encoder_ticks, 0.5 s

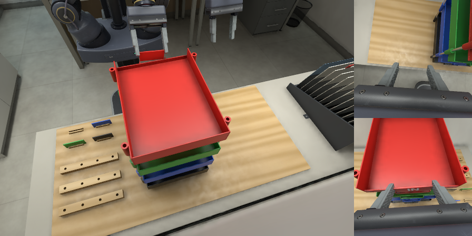R joints -84 52 -61 83 -3 41 37, 529 84 366, 71 -6 -70, 0 -100 9, 79. L joints 5 7 -2 91 -18 55 -4, 505 343 352, 42 0 -91, 1 -100 0, 60. Torso joints 587. Base. Camera 1012 9 749, -50 17 -85, 29 96 3
1091,2643,1354,2997,2014,2519,2471,79,2104,2131,2022,3084,1841,2671,2000,60,587,0,0,2048

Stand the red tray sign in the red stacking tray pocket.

1104,2621,1367,3019,2035,2473,2479,75,2104,2131,2022,3084,1842,2671,1999,60,587,0,0,2048
